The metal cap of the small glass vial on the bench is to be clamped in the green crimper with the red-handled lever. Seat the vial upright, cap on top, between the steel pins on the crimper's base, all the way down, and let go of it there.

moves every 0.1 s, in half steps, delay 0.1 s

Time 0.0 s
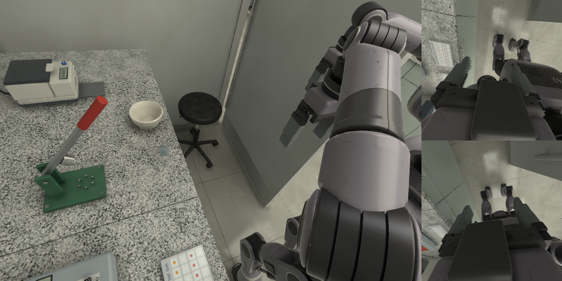C549 R607588394500600500593500537094e676547381 L567582328500600499593500537094e542547264

hold
L492506505502494504500
L478514513505486508497
L461526523506480513500
L447536531509474517495
L437544535510470518500
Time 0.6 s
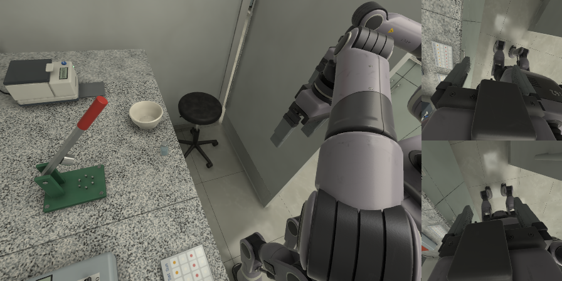C549 R607588394500600500593500537094e676547381 L560588332491600503586506550094e542547264

L433546539512470519500e481510512
L430548540512470519497e474512520
L429550542510470518495
L428550539510470518500
L428548539512472519500e481508528
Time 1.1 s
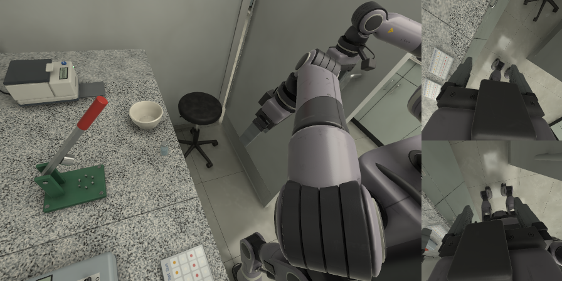C549 R607588394500600500593500537094e676547381 L543599342476597507569512571084e538548268

L429550537512472519500e475512534
L429552537510470518495e482506538
L429550537509470519500e488500544
L429550537511470521500e479512548
L429552534512470519500e478514550
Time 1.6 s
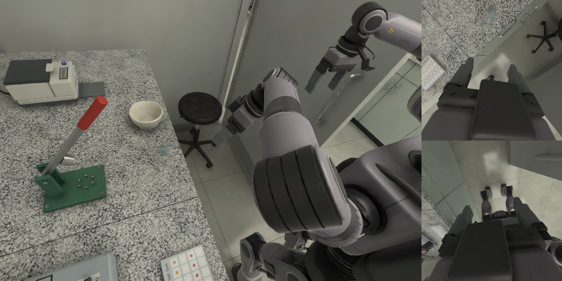C549 R607588394500600500593500537094e676547381 L524613352457590507545515588079e533549277

L429552534512470519496e476520553
L431552534512470519500e476522556
L432554532512472519497e480524558
L430554528512472519500e483524560
L431554527510470518500e477538558
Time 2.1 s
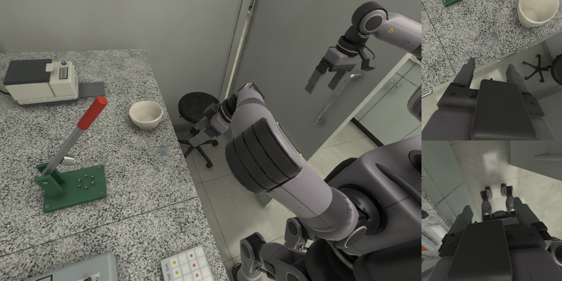C549 R607588394500600500593500537094e676547381 L506627360442581502518511598072e527555292

L437554523510470518500e479542555
L447550515512470519500e487538550
L460538509510474518500e490530541
L473526503508478514497
L486516501507486509497
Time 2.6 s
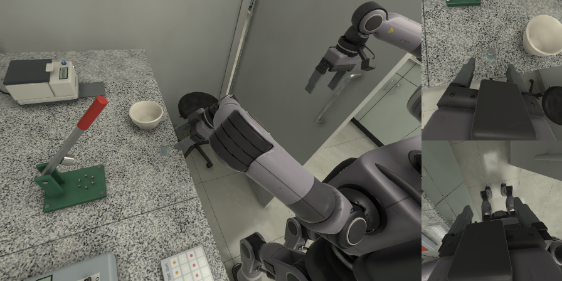C549 R607588394500600500593500537094e676547381 L492640365430571491490502599072e523564306

hold
hold
hold
hold
L483524497499500506495
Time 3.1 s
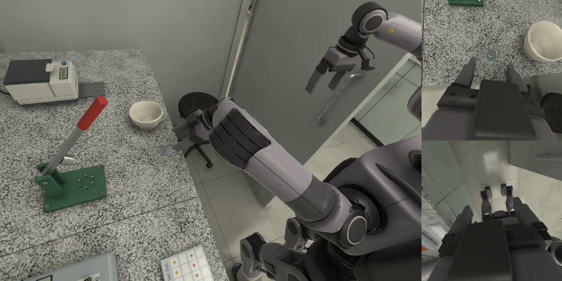C549 R607588394500600500593500537094e676547381 L490641365429570490486500599069e523565309

L466546494498500511500
L456554492498500515495
L455546494497500517500
L461534495498500515495
L472520497498500511500
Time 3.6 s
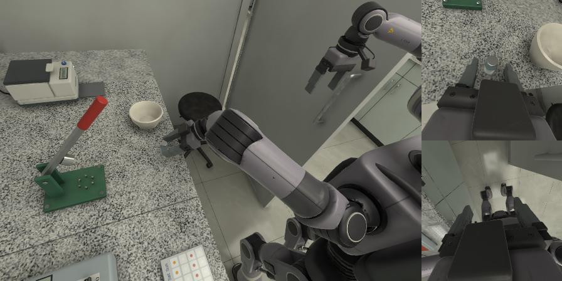C549 R607588394500600500593500537094e676547381 L481652363421561488486500599054e522571314

L486508496499500506495
L497502498
L500500500500502500497
L502500501500500500495
L500500500500500500495
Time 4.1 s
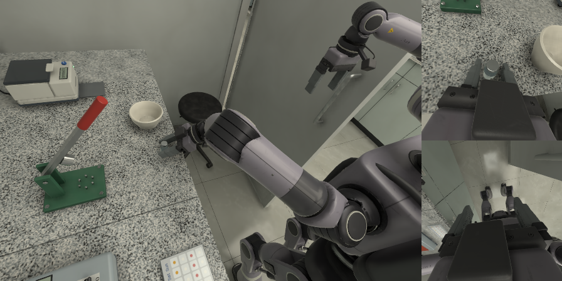C549 R607588394500600500593500537094e676547381 L478654363419557488486500599044e522573316

L499500502500500500495
L500500500500500500495
L502500501500500500495
L500500500500500500495
L500500500500500500495
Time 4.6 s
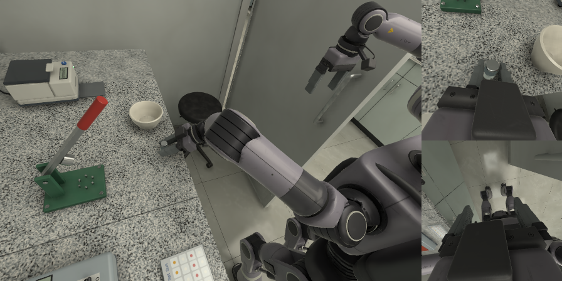C549 R607588394500600500593500537094e676547381 L478654363419557488486500599031e522573317

L500500500500500500495
L500500500500500500495
hold
L500498500500500500495
L500486500
L498470499
L496456495
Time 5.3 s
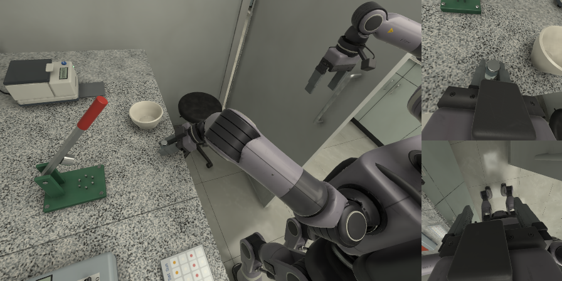C549 R607588394500600500593500537094e676547381 L478653363419557488486500599028e522572316

L492454493e498482471
L494470494
L497490498
hold
hold
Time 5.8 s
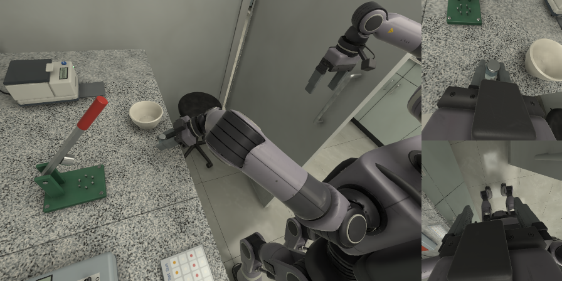C549 R607588394500600500593500537094e676547381 L477644362419557488486500599028e522569311

L487498487500498500500
L470496473502494501500
L453496458502492501500
L440496448500490500500
L431496440500490500500
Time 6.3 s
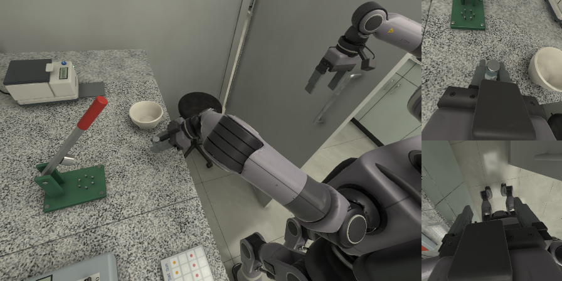C549 R607588394500600500593500537094e676547381 L471644357419557486482500598028e520569307

L425498437500490500500
L424498436500490500500e484520456
L421500437500490500500e485524463
L420500439500490500500e488522470
L422500440499490502500e490522478
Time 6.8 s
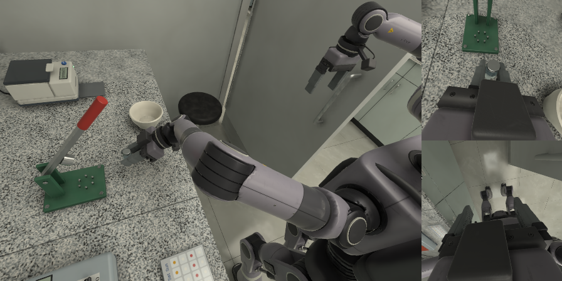C549 R607588394500600500593500537094e676547381 L451643340421558478473500596028e516573295

L430502449499490502500
L438504459500490500500
L452502472502492501500
L465500481502494501500
L482500492
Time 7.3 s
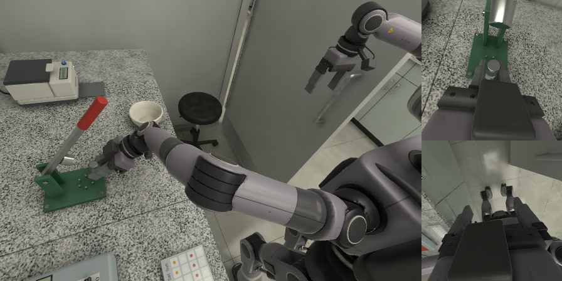C549 R607588394500600500593500537094e676547381 L433644328424558471464500593028e514579293

hold
hold
hold
L490500494
L477502488
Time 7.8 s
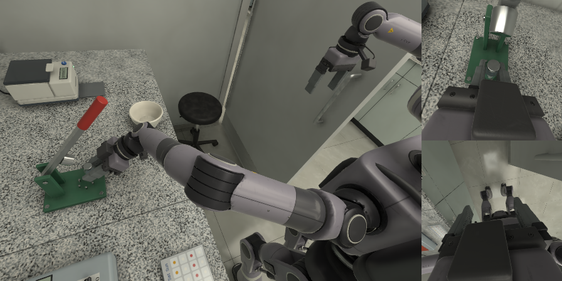C549 R607588394500600500593500537094e676547381 L431644327424557470463499593028e514579294

L475506487
L482508492
L491508495
L497510498
L498514499
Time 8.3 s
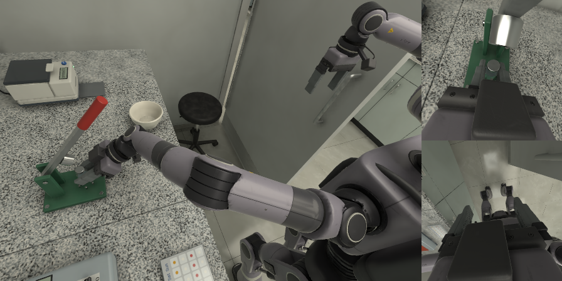C549 R607588394500600500593500537094e676547381 L426646324424557470463499593028e514582295

L500518500
L500518500
L499514502
L500508500
hold
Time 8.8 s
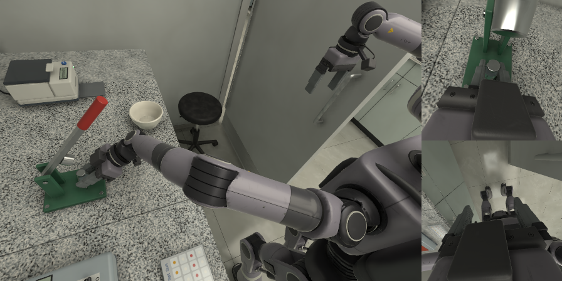C549 R607588394500600500593500537094e676547381 L426650324424557470463499593028e513583297

L502502501
hold
L500502500500500500524
hold
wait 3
L501502498
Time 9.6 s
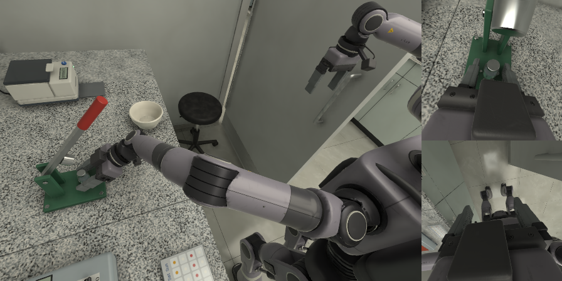C549 R607588394500600500593500537094e676547381 L426650324424557470463499593052e513584297

L502498501500500500507
L510492503
L518484508500500500508
L532474512
L544466517500500500511
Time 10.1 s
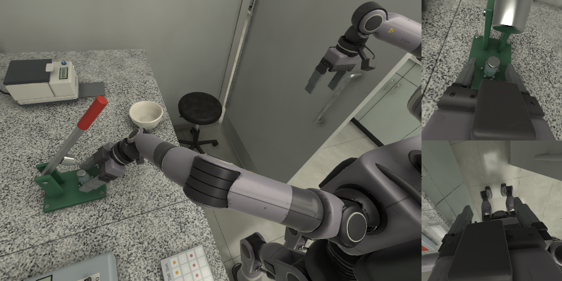C549 R607588394500600500593500537094e676547381 L429648325424557470463499593067e514582296

L555460521e508472479
L560454524498498499510e510470483
L562452525
L562454525500500500506
L552464519
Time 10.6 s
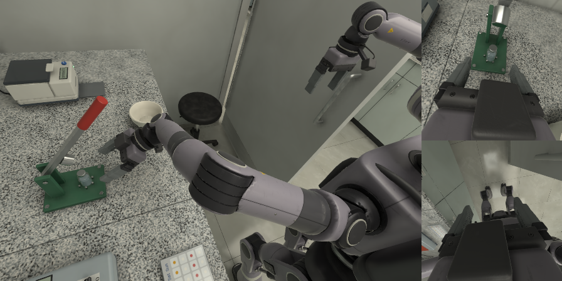C549 R607588394500600500593500537094e676547381 L444637331424557470463500593094e516574291

L536474514
L517486507
L506496501
hold
hold
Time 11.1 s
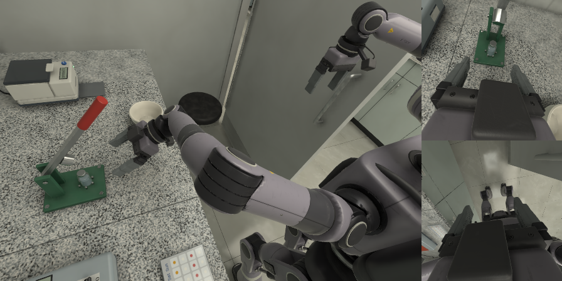C549 R607588394500600500593500537094e676547381 L451632334424557470463500593094e518569290

hold
hold
hold
hold
hold
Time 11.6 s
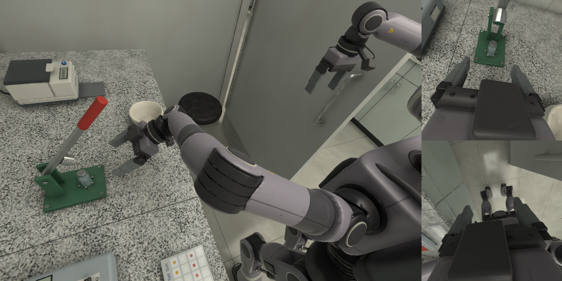C549 R607588394500600500593500537094e676547381 L451632334424557470463500593094e518569290

hold
hold
hold
hold
hold
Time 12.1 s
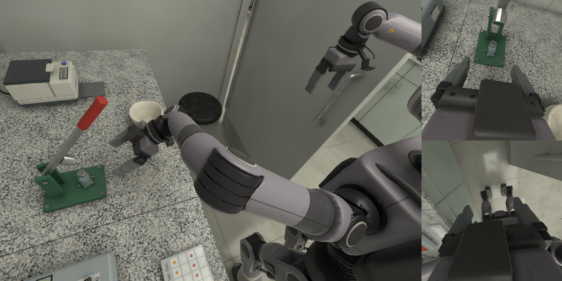C549 R607588394500600500593500537094e676547381 L451632334424557470463500593094e518569290

done
